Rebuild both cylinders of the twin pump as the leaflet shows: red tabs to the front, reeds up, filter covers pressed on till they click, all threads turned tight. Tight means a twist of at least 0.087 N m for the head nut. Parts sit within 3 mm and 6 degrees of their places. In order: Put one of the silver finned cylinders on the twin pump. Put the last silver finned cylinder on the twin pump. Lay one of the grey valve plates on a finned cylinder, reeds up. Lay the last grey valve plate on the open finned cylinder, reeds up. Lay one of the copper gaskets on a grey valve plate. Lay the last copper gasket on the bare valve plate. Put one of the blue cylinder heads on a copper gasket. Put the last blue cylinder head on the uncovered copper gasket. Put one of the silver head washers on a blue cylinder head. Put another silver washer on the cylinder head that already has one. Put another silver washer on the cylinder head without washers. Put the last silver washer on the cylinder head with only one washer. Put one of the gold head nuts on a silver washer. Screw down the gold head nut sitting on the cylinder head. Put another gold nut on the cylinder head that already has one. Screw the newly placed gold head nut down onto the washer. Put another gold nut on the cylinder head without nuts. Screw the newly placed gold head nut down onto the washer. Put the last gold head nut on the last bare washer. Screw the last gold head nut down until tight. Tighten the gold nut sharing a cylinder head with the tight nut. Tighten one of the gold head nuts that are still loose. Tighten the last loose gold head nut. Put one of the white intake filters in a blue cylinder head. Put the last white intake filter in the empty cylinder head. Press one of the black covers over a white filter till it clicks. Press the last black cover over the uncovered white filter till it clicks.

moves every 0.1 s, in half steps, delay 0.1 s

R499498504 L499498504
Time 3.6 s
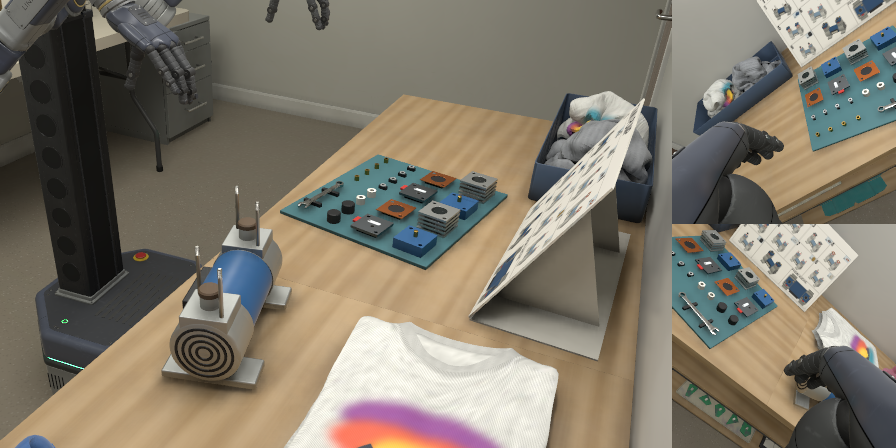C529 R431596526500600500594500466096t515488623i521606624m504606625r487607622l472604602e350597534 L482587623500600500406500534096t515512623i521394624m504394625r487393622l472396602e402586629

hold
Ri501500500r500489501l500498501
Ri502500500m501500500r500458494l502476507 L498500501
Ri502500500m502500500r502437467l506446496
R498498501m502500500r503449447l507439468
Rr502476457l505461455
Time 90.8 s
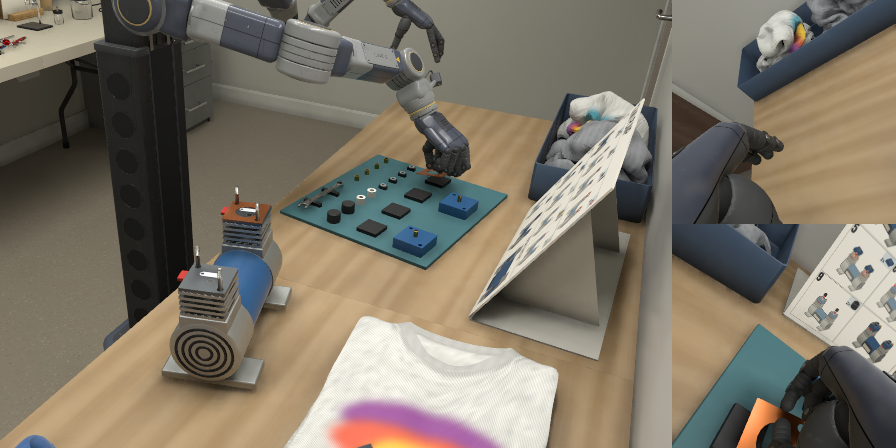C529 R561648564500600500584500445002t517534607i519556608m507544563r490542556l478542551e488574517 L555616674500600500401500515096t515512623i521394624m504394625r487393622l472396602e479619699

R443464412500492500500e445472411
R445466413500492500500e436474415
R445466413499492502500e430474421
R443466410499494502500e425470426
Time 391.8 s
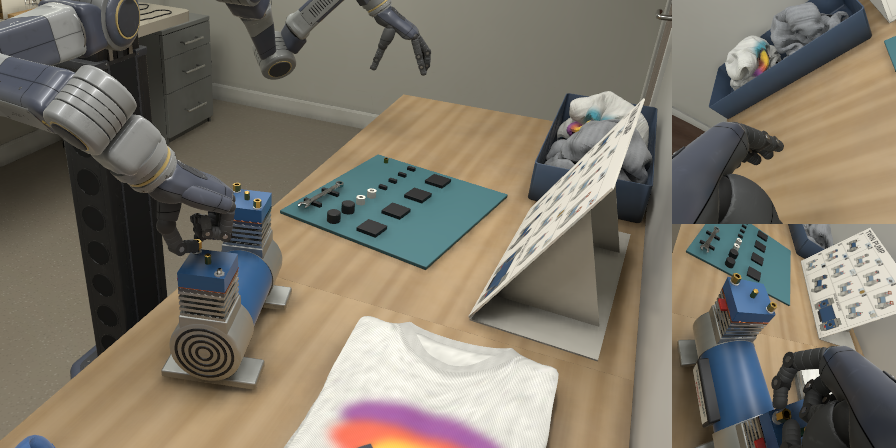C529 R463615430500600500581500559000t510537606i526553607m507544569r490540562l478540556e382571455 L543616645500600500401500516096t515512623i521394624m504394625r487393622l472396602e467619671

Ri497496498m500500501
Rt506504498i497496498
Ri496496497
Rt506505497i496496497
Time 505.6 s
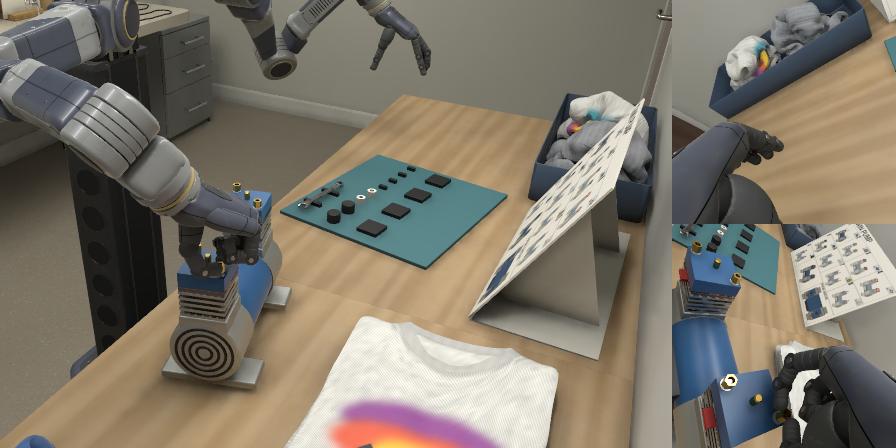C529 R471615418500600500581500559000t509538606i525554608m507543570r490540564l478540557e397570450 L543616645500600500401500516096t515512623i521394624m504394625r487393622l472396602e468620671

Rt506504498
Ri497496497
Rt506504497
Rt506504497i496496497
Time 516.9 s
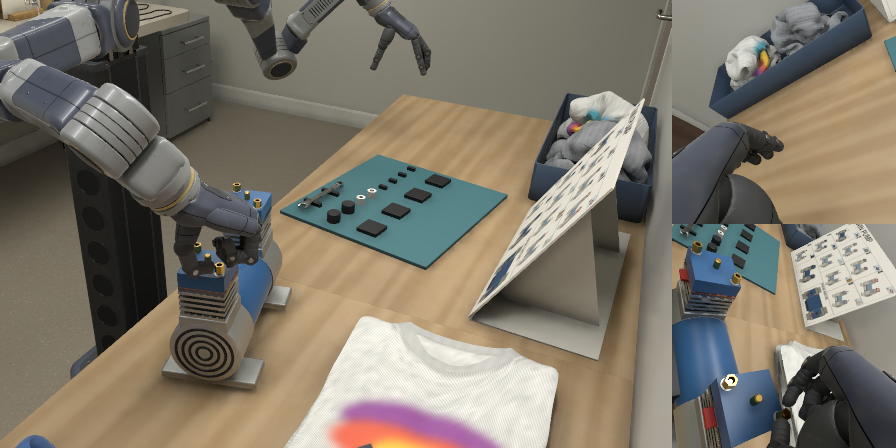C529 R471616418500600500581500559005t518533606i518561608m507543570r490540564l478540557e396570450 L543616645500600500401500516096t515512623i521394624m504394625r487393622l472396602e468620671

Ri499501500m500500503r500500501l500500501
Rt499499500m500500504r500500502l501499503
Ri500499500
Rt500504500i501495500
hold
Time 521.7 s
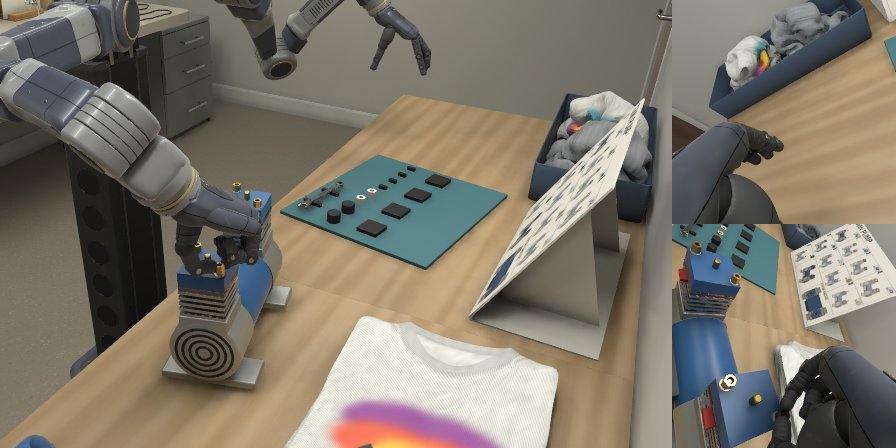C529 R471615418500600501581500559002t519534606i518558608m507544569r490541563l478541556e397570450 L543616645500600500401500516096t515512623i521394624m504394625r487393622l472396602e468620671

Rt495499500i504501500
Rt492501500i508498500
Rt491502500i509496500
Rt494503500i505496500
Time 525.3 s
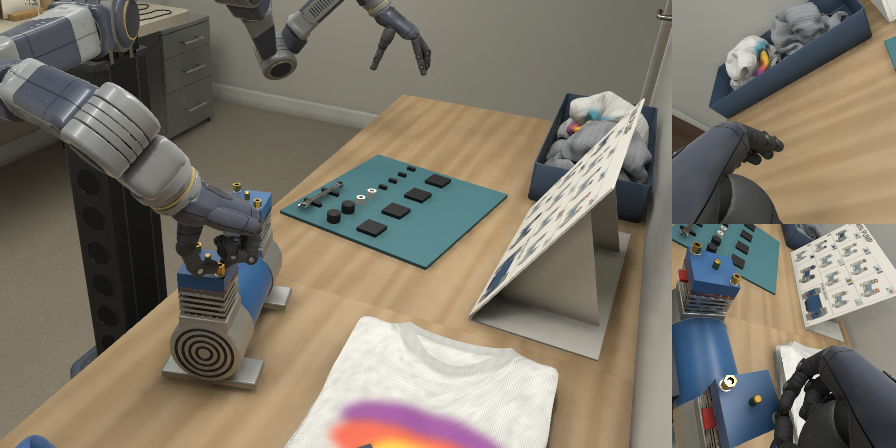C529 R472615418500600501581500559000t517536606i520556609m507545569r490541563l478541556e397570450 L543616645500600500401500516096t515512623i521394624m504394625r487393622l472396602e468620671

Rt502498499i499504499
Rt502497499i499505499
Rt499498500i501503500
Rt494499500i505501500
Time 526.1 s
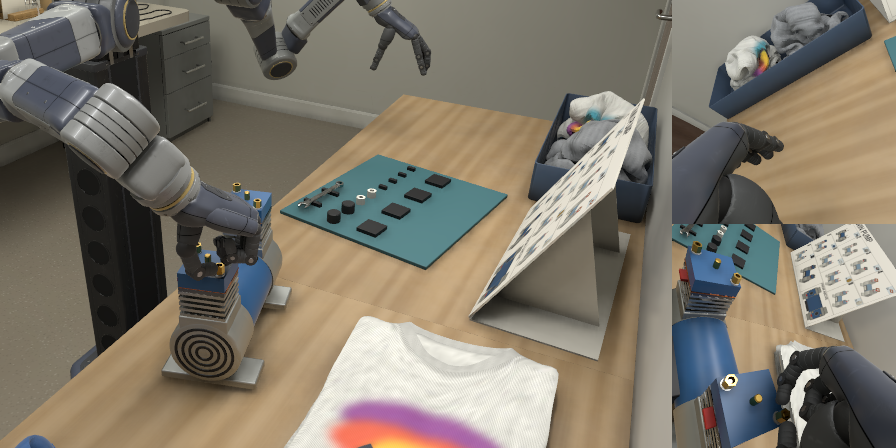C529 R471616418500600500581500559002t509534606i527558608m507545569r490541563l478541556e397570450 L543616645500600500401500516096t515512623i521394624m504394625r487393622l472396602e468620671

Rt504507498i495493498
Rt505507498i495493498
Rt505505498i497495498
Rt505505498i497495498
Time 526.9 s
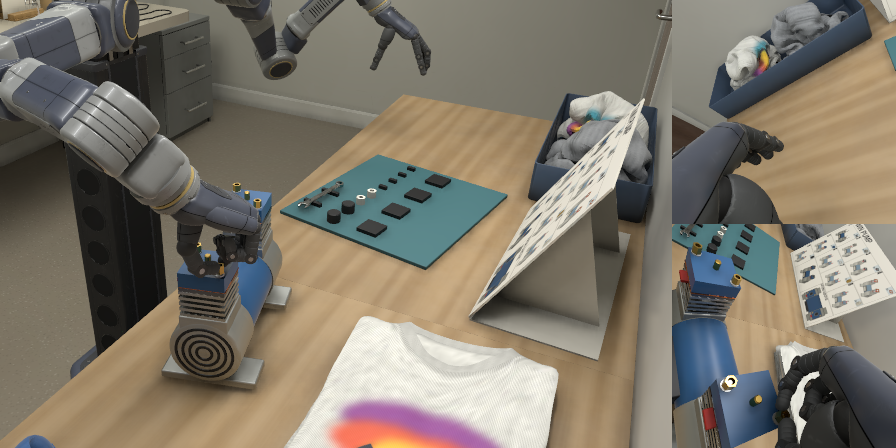C529 R471615418500600500581500559000t515536607i522556609m507545569r490541563l478541556e397570450 L543616645500600500401500516096t515512623i521394624m504394625r487393622l472396602e468620671

hold
Rt504506497i499495497
hold
Rt502499500i499502499
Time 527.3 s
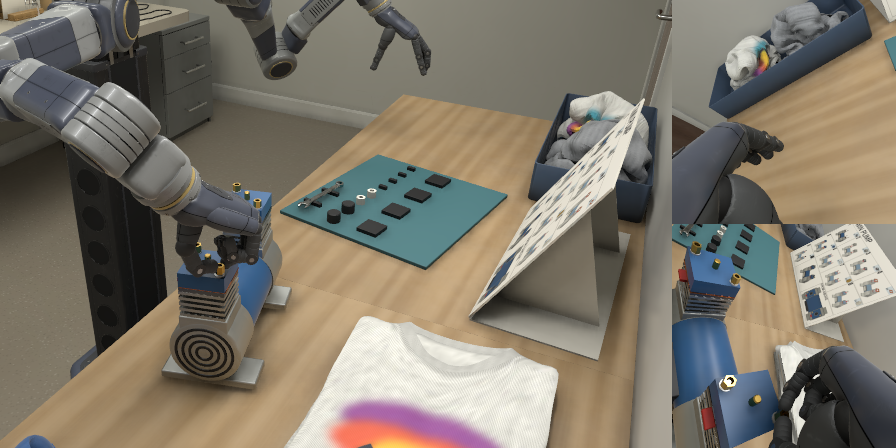C529 R472615418500600500581500559000t518536606i519556609m507545569r490541563l478541556e397570450 L543616645500600500401500516096t515512623i521394624m504394625r487393622l472396602e468620671

Rt501497499i499505499
Ri500505499
Rt496498500i503502500
Rt492500501i507499500
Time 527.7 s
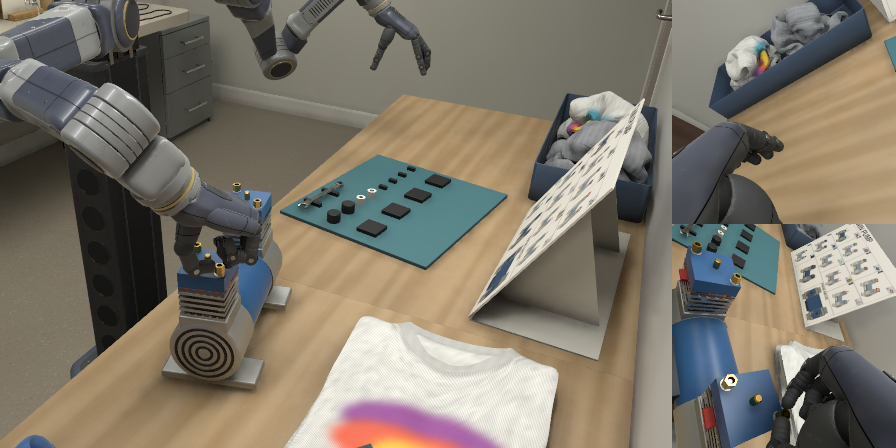C529 R471616418500600501581500559005t519533605i518561608m507545569r490541563l478541556e397570450 L543616645500600500401500516096t515512623i521394624m504394625r487393622l472396602e468620671

Rt490502501i509497500
Rt493503500i506496500
Rt498504499i501495499
Rt503506498i497493498
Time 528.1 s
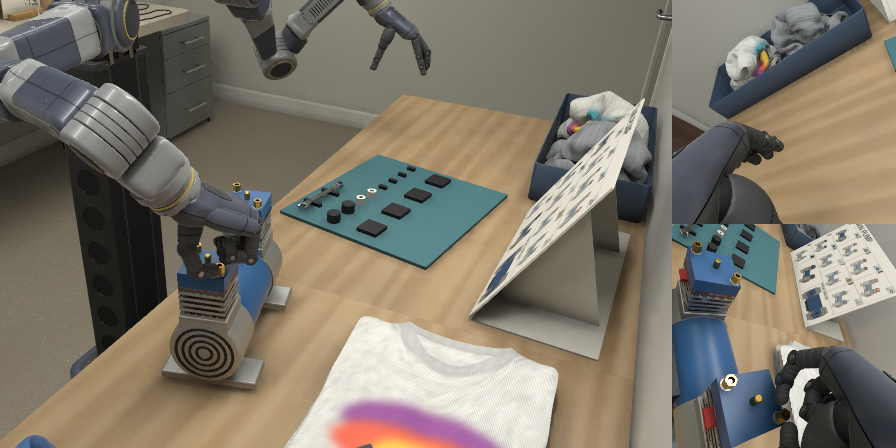C529 R471615418500600500581500559001t509535606i528557608m507545569r490541563l478541556e397570450 L543616645500600500401500516096t515512623i521394624m504394625r487393622l472396602e468620671

Rt505507498i495492497
Rt505505499i496495498
Rt506505499
hold
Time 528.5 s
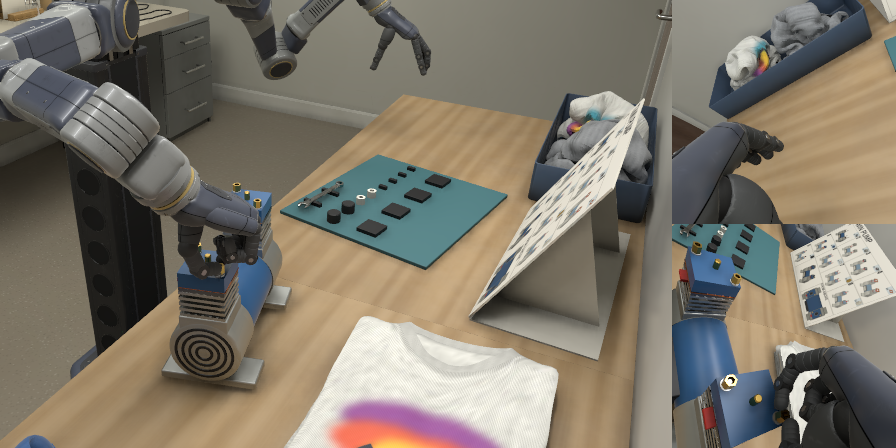C529 R471615418500600500581500559000t510537606i524555608m507545569r490541563l478541556e397570450 L543616645500600500401500516096t515512623i521394624m504394625r487393622l472396602e468620671

Rt506505497
Ri497495497
Rt506505497
Ri497495497
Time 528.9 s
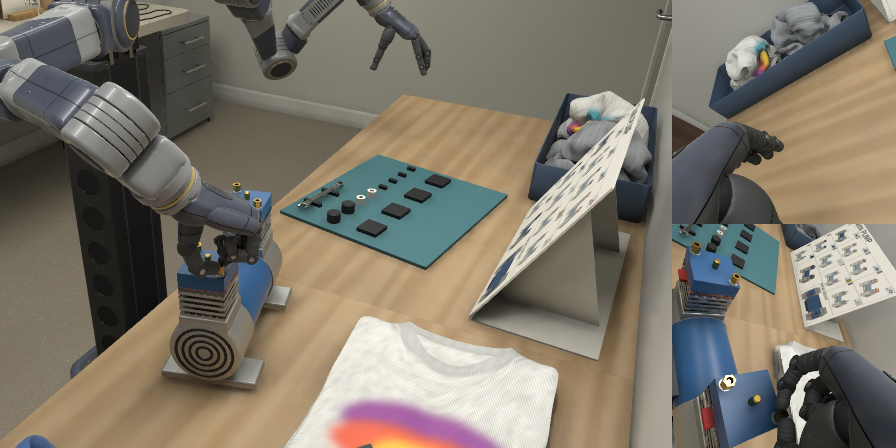C529 R472615418500600500581500559000t515536606i521556609m507545569r490541563l478541556e397570450 L543616645500600500401500516096t515512623i521394624m504394625r487393622l472396602e468620671

Rt505506497
hold
Rt502499499i499501499
Rt502498499i499504499
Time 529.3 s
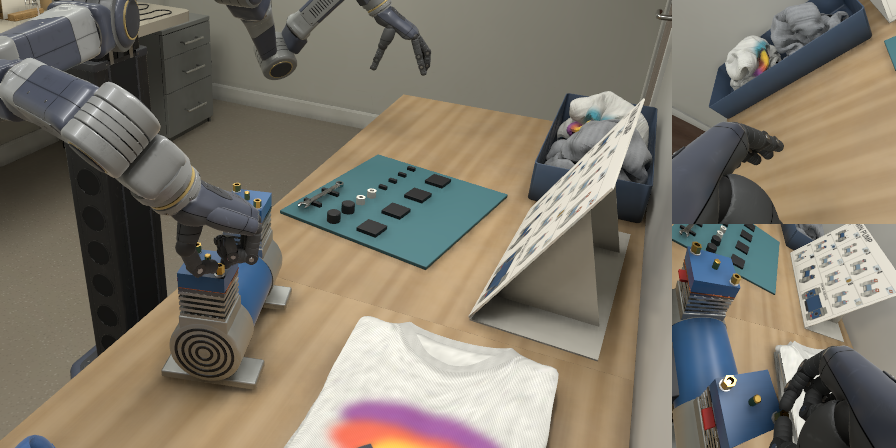C529 R472615418500600500581500559000t517536606i519556609m507545569r490541563l478541556e397570450 L543616645500600500401500516096t515512623i521394624m504394625r487393622l472396602e468620671

Rt501497499i499505499
Rt498498500i502503500
Rt494499500i506500500
Rt491501500i509497500
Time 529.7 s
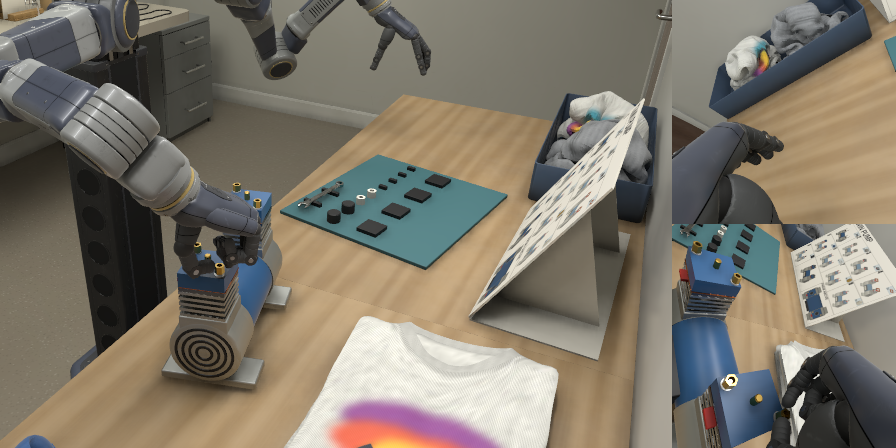C529 R471616418500600501581500559005t517533605i520561608m507545569r490541563l478541556e396570450 L543616645500600500401500516096t515512623i521394624m504394625r487393622l472396602e468620671

Rt491502500i507496500
Rt496503501i503496500
Rt501506500i498494499
Rt505508499i495492498
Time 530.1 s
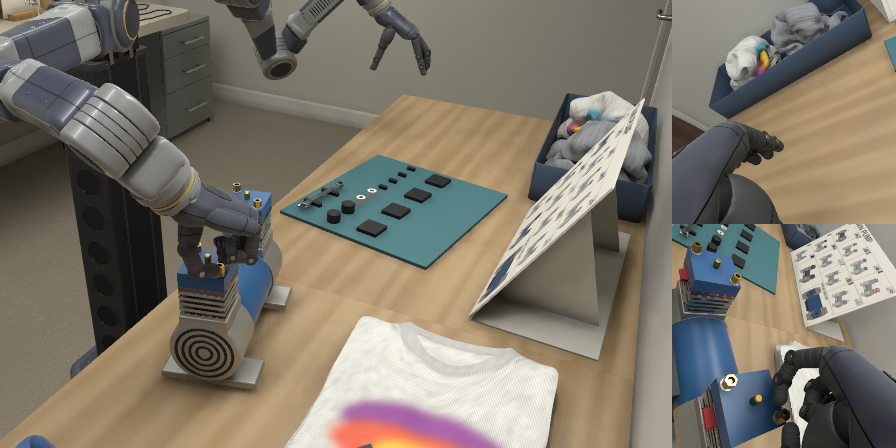C529 R471615418500600500581500559000t508535606i528556608m507545569r490541563l478541556e397570450 L543616645500600500401500516096t515512623i521394624m504394625r487393622l472396602e468620671

Rt506506499
Rt506504498
hold
Rt506505497i497496497
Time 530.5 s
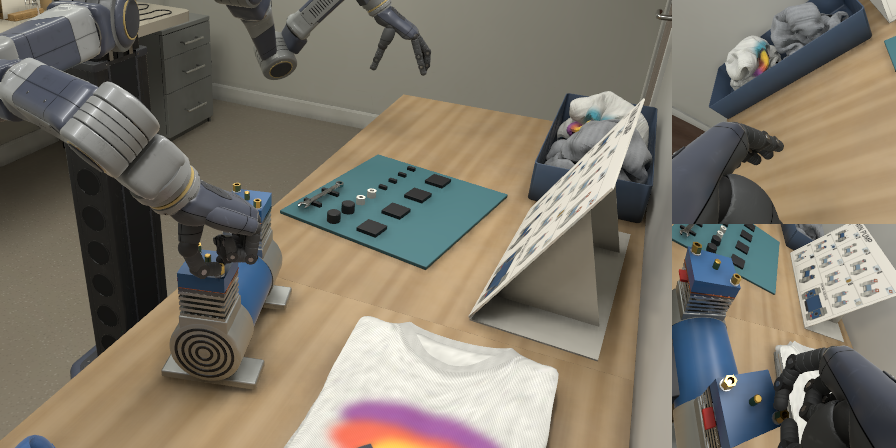C529 R472615418500600500581500559000t511537607i525554609m507545569r490541563l478541556e397570450 L543616645500600500401500516096t515512623i521394624m504394625r487393622l472396602e468620671

Ri496496497
Rt506505497
Ri497495497
Rt505505497
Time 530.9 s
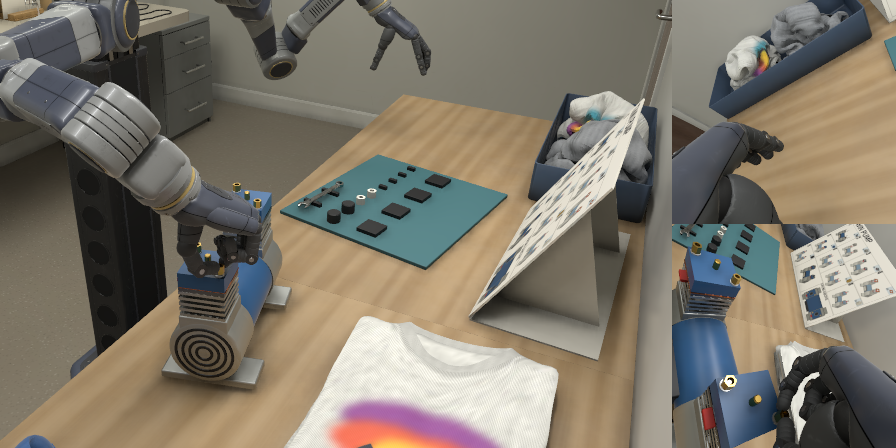C529 R472615418500600500581500559000t515536607i521556609m507545569r490541563l478541556e397570450 L543616645500600500401500516096t515512623i521394624m504394625r487393622l472396602e468620671

hold
Rt502500499i499500499
Rt502498499i499503499
Rt502497499i499505499
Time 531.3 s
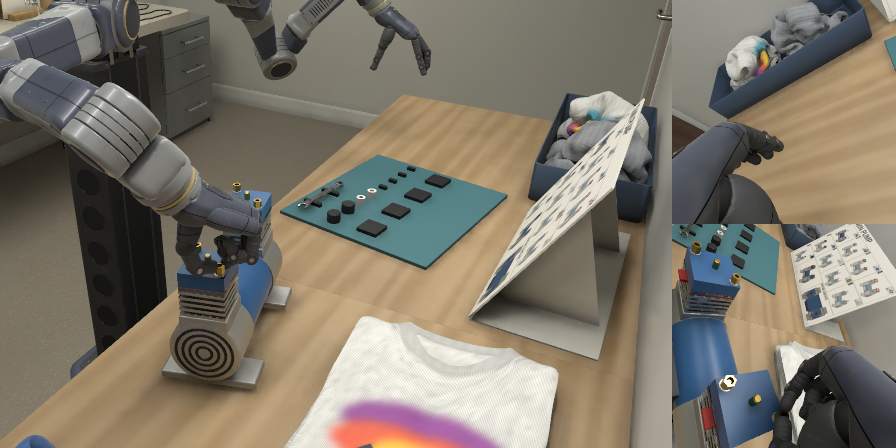C529 R472615418500600501581500559000t518535606i519556609m507545569r490541563l478541556e397570450 L543616645500600500401500516096t515512623i521394624m504394625r487393622l472396602e468620671

Rt500498500i501504500
Rt495499500i504502500
Rt491501500i507498500
Rt490502500i508496500
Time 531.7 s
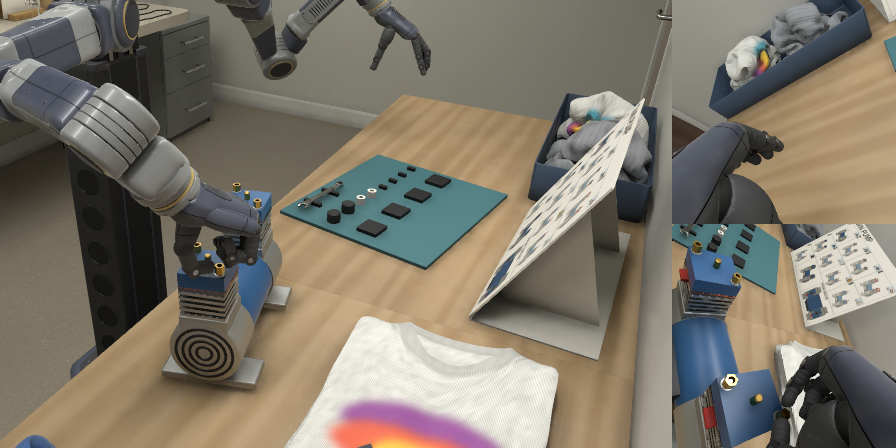C529 R471616418500600500581500559005t516533606i521561608m507545569r490541563l478541556e396570450 L543616645500600500401500516096t515512623i521394624m504394625r487393622l472396602e468620671

Rt494503500i505496500
Rt499504500i500495499
Rt504507499i496493498
Rt506507498i496492497
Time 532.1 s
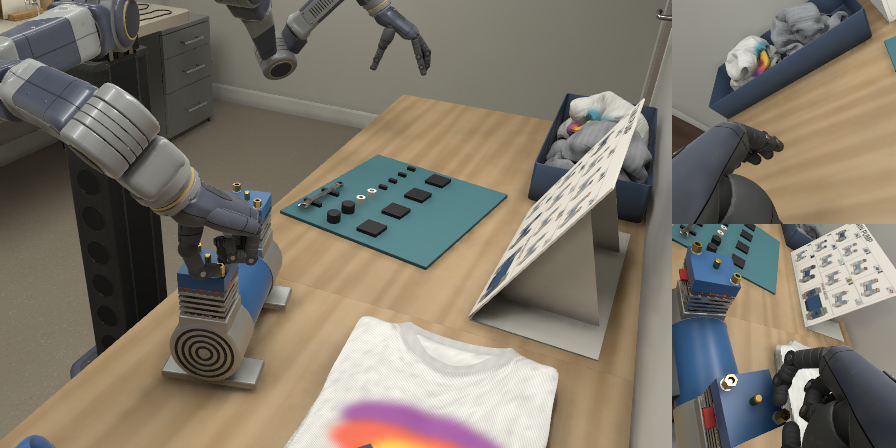C529 R471615418500600500581500559000t509537606i526555608m507545569r490541563l478541556e397570450 L543616645500600500401500516096t515512623i521394624m504394625r487393622l472396602e468620671

Rt505505499i497495499
Rt506505498i497495498
hold
Rt506505497i497496497
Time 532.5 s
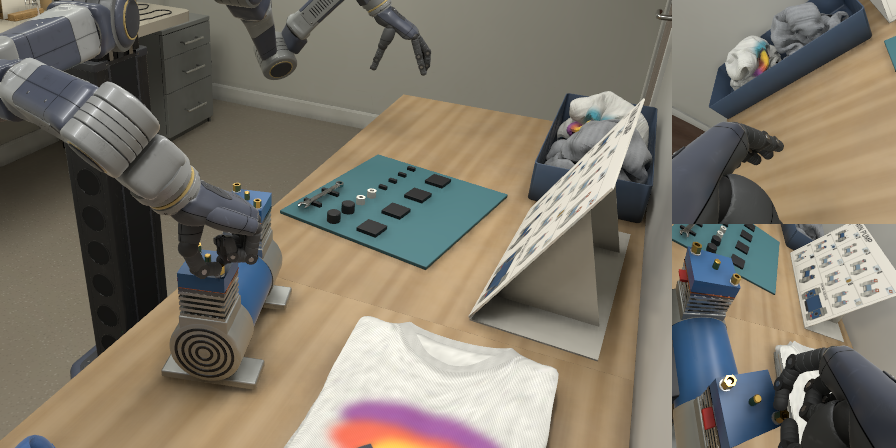C529 R472615418500600500581500559000t511537607i524554609m507545569r490541563l478541556e397570450 L543616645500600500401500516096t515512623i521394624m504394625r487393622l472396602e468620671

Rt506505496i497495496
Rt506505496i496495496
Rt506505497
hold
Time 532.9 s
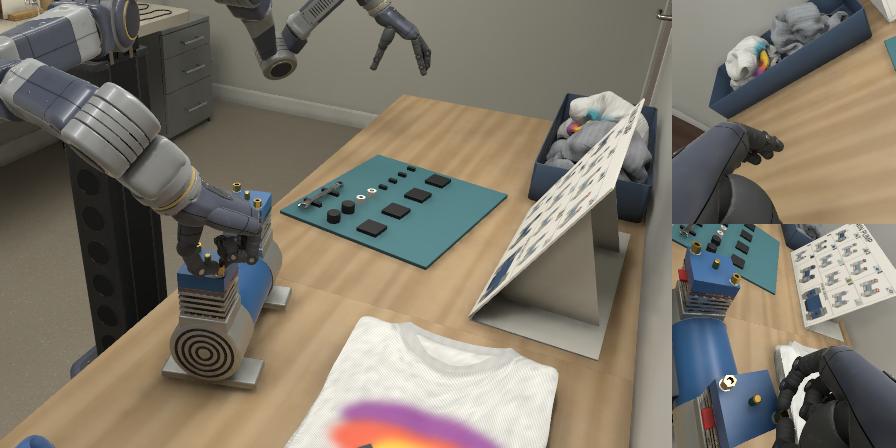C529 R472615418500600501581500559000t516536606i520556609m507545569r490541563l478541556e397570450 L543616645500600500401500516096t515512623i521394624m504394625r487393622l472396602e468620671

Ri500495497
Rt502499500i500502500
Rt502498499i500505499
Rt501497500
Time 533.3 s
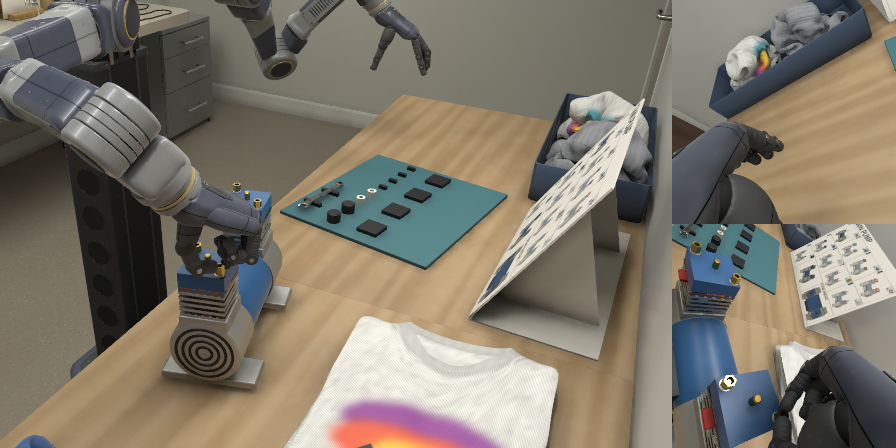C529 R472615418500600501581500559001t518535606i518557609m507545569r490541563l478541556e397570450 L543616645500600500401500516096t515512623i521394624m504394625r487393622l472396602e468620671

Rt497498500i503503500
Rt492500500i506499500
Rt490501500i508497500
Rt492502500i506496500
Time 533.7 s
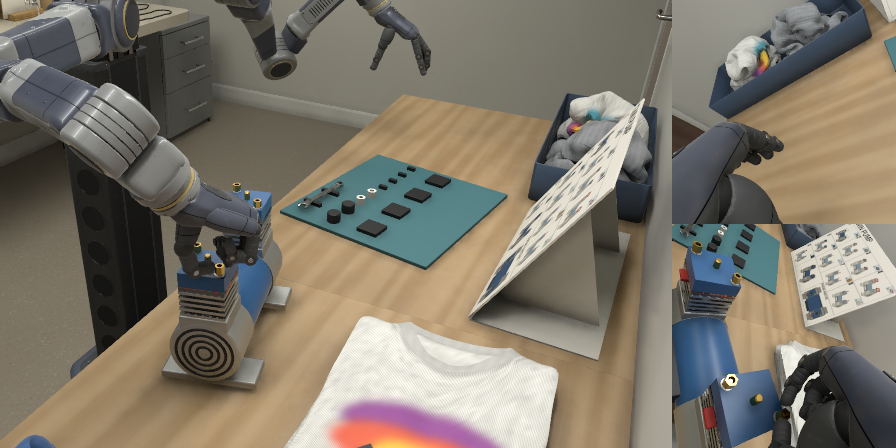C529 R471616418500600500581500559004t514534606i523560608m507545569r490541563l478541556e396570450 L543616645500600500401500516096t515512623i521394624m504394625r487393622l472396602e468620671

Rt497503500i502495500
Rt503506499i498494499
Rt505508498i495492497
Rt505506499
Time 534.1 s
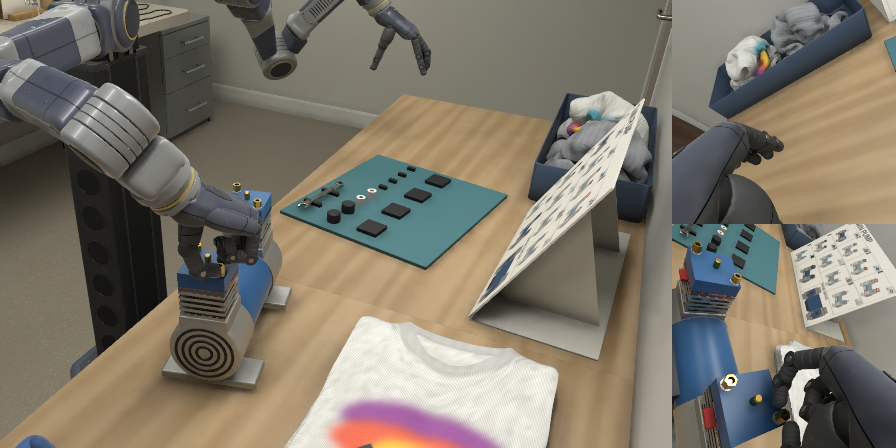C529 R471615418500600500581500559000t510537606i526554608m507545569r490541563l478541556e397570450 L543616645500600500401500516096t515512623i521394624m504394625r487393622l472396602e468620671

Rt505505499i497495498
Rt506505498i498495497
Ri497495497
Rt506505497
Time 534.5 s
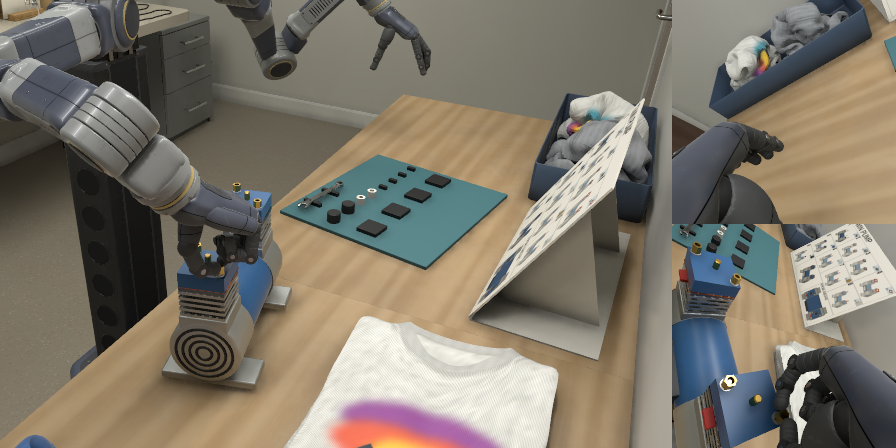C529 R472615418500600500581500559000t512537607i524555609m507545569r490541563l478541556e397570450 L543616645500600500401500516096t515512623i521394624m504394625r487393622l472396602e468620671

Rt506505497i497495497
Ri497495496
Rt505505497
hold
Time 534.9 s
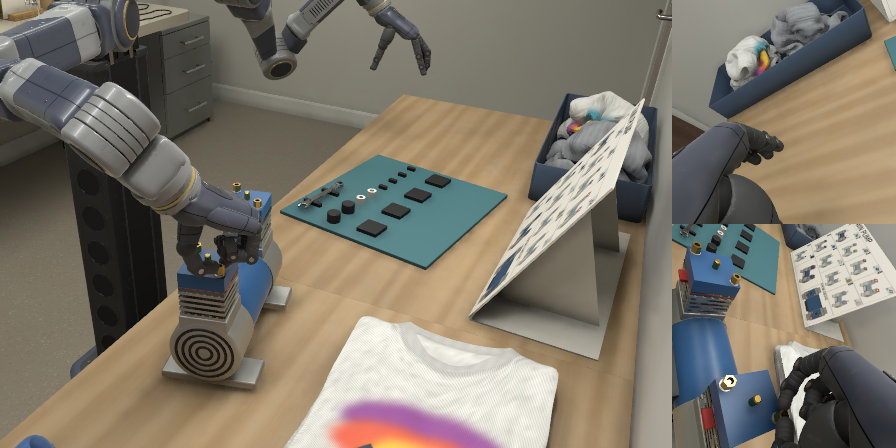C529 R472615418500600500581500559000t516536607i519556609m507545569r490541563l478541556e397570450 L543616645500600500401500516096t515512623i521394624m504394625r487393622l472396602e468620671

Rt502499499i499500499
Rt502498499i500503499
Rt501497500i499505500
Rt499498500i502504500
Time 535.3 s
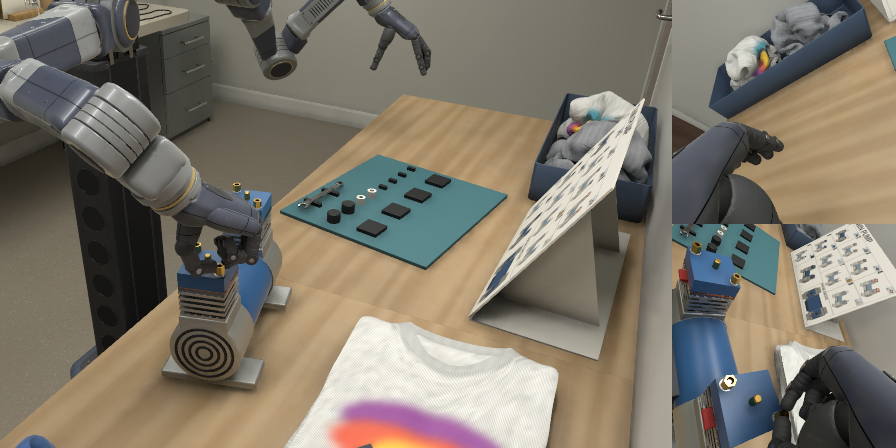C529 R471615418500600501581500559002t519534606i518558608m507545569r490541563l478541556e397570450 L543616645500600500401500516096t515512623i521394624m504394625r487393622l472396602e468620671

Rt494499500i505501500
Rt491501500i508498500
Rt491502500i508496500
Rt495503500i504496500
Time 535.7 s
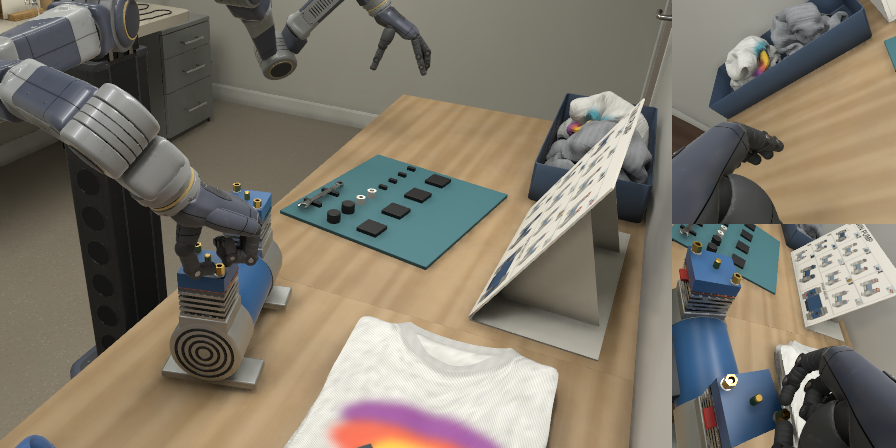C529 R471616418500600501581500559004t512534606i525559608m507545569r490541563l478541556e396570450 L543616645500600500401500516096t515512623i521394624m504394625r487393622l472396602e468620671

Rt500505499i499494499
Rt505507499i496492498
Rt505507498i495493497
Rt505505499i497496498
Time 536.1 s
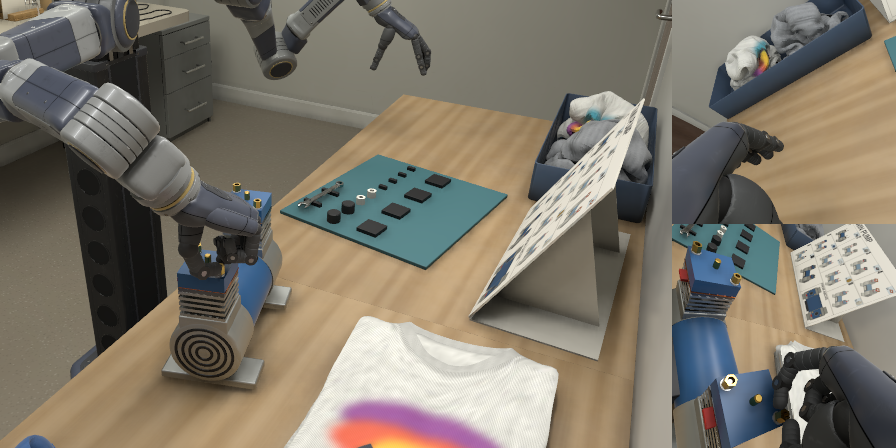C529 R471615418500600500581500559000t510538606i526553608m507545569r490541563l478541556e397570450 L543616645500600500401500516096t515512623i521394624m504394625r487393622l472396602e468620671

Rt506504498
Ri497496497
Rt506504497
Rt506505497i497496497
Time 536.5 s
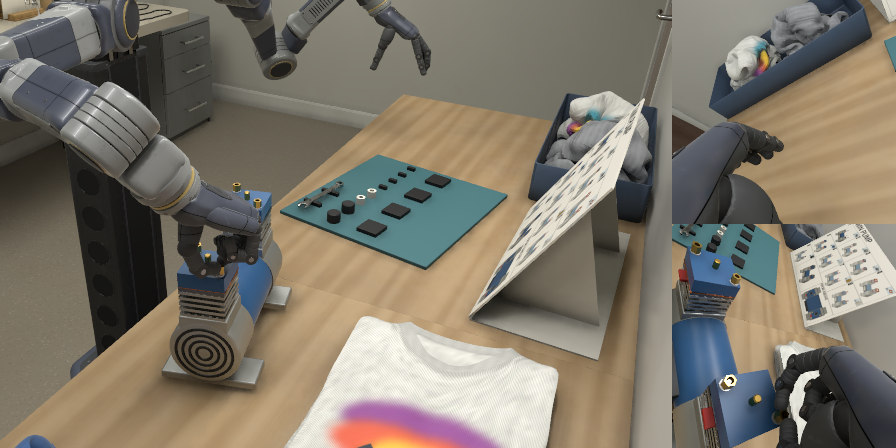C529 R472615418500600500581500559000t513536606i523555609m507545569r490541563l478541556e397570450 L543616645500600500401500516096t515512623i521394624m504394625r487393622l472396602e468620671

Ri497495497
Rt505505497
hold
Rt504506497
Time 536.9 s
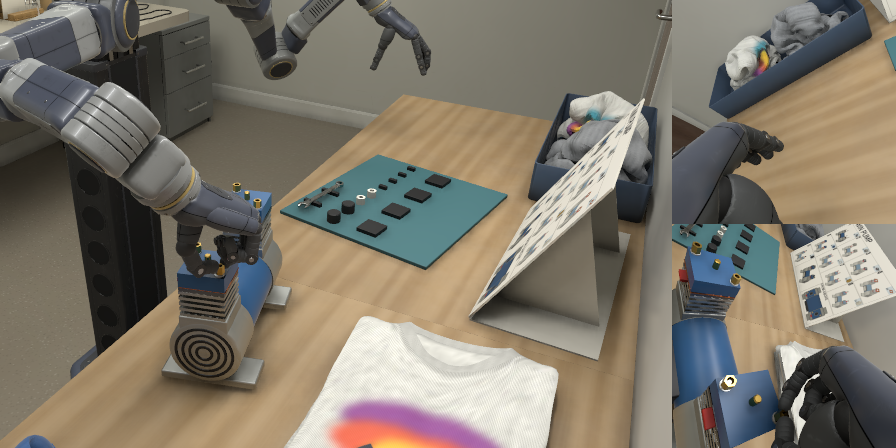C529 R472615418500600501581500559000t516536606i519556609m507545569r490541563l478541556e397570450 L543616645500600500401500516096t515512623i521394624m504394625r487393622l472396602e468620671

Rt502499500i499502499
Rt502497499i499505499
Rt501497500
Rt496498500i503503500
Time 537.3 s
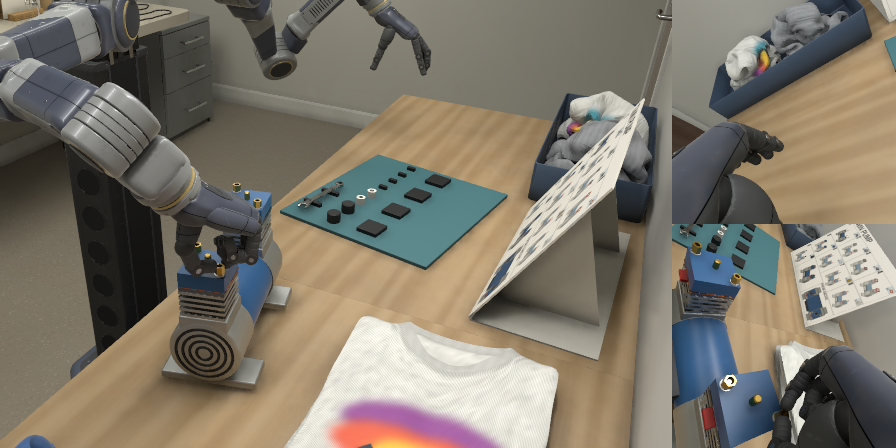C529 R471615418500600501581500559003t519534605i518559608m507545569r490541563l478541556e397570450 L543616645500600500401500516096t515512623i521394624m504394625r487393622l472396602e468620671

Rt492500500i507499500
Rt490502500i509497500
Ri506496500
Rt498504500i501495499
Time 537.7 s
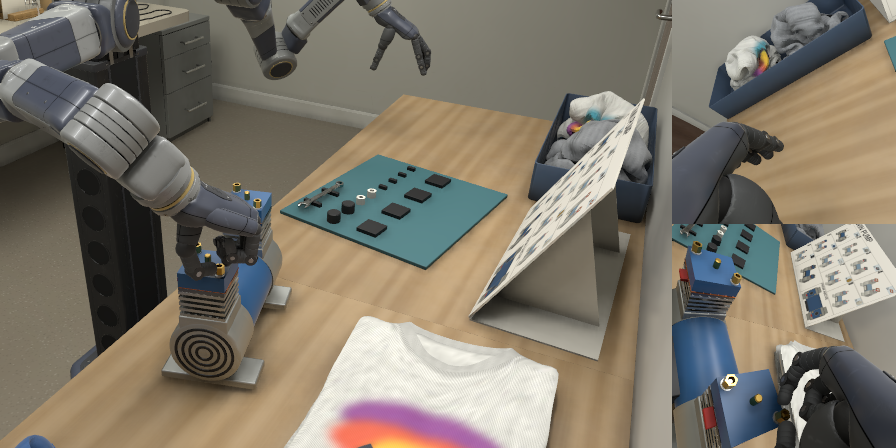C529 R471616418500600500581500559003t510534606i526559608m507545569r490541563l478541556e397570450 L543616645500600500401500516096t515512623i521394624m504394625r487393622l472396602e468620671

Rt503507499i497493498
Rt505508498i495492497
Rt505505499i496495499
Rt506504498
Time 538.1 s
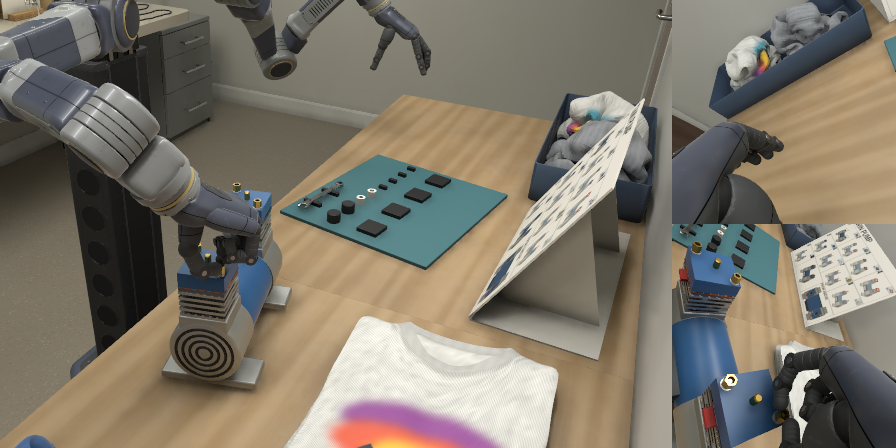C529 R471615418500600500581500559000t510538606i525554608m507545569r490541563l478541556e397570450 L543616645500600500401500516096t515512623i521394624m504394625r487393622l472396602e468620671

hold
Rt506505497i498495497
Rt505505497i497495497
Rt506505497
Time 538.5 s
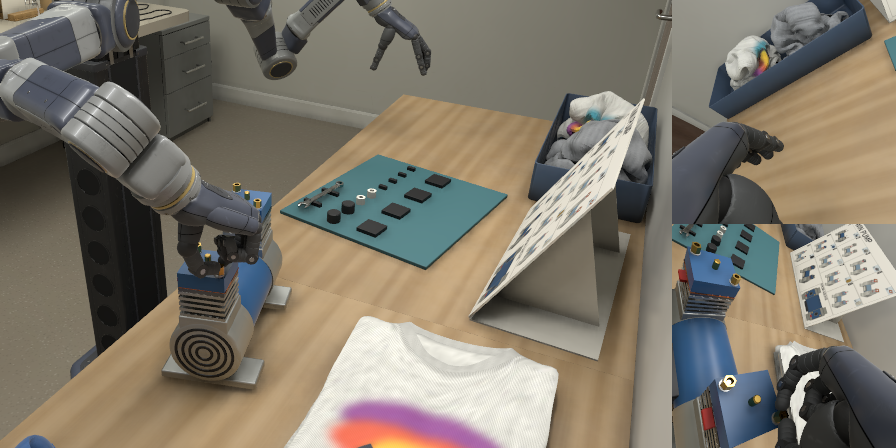C529 R472615418500600500581500559000t513536607i523555609m507545569r490541563l478541556e397570450 L543616645500600500401500516096t515512623i521394624m504394625r487393622l472396602e468620671

Ri497495497
Rt505506497
hold
Rt502499499i500501499
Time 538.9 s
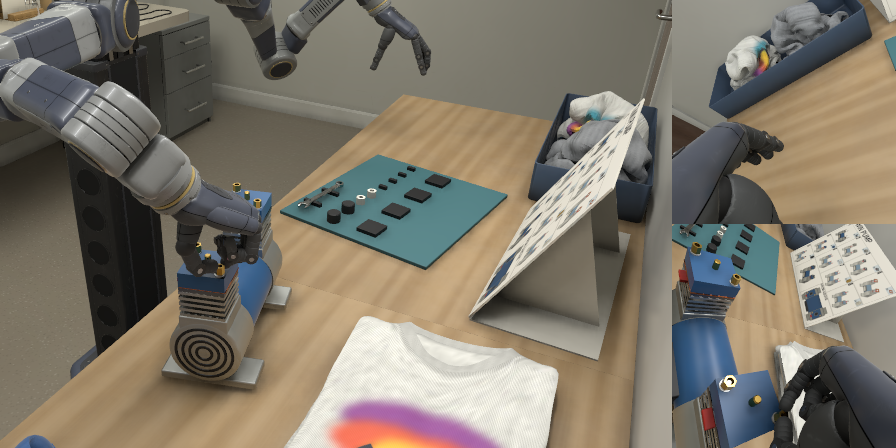C529 R472615418500600500581500559000t517536606i518556609m507545569r490541563l478541556e397570450 L543616645500600500401500516096t515512623i521394624m504394625r487393622l472396602e468620671

Rt502498499i500504499
Rt501497499i500505499
Rt498498500i502503500
Rt493499500i505501500
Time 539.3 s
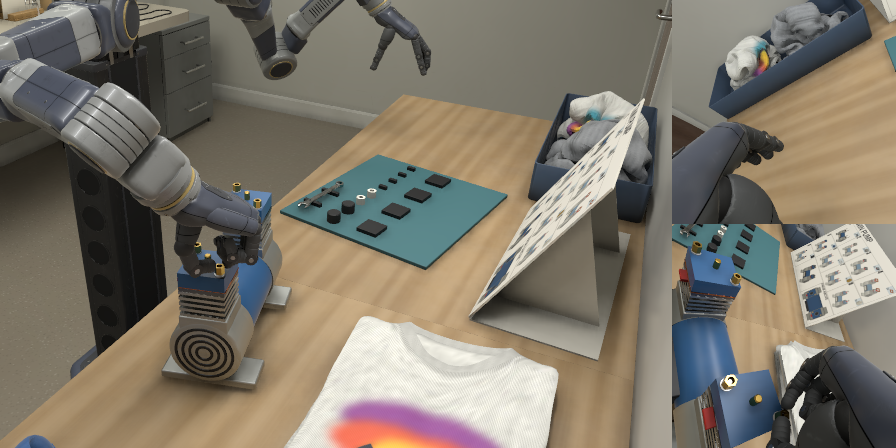C529 R471616418500600501581500559004t519533605i519560608m507545569r490541563l478541556e397570450 L543616645500600500401500516096t515512623i521394624m504394625r487393622l472396602e468620671

Rt490501500i508498500
Rt491502500i507496500
Rt496503501i503495500
Rt502506500i499494499
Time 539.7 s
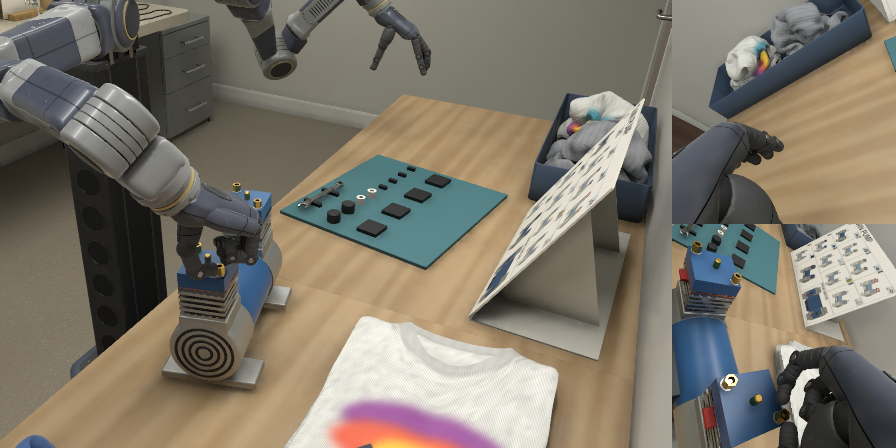C529 R471616418500600500581500559002t508534605i527558608m507545569r490541563l478541556e397570450 L543616645500600500401500516096t515512623i521394624m504394625r487393622l472396602e468620671

Rt505508499i496492498
Rt506506499i496494498
hold
Rt506504497
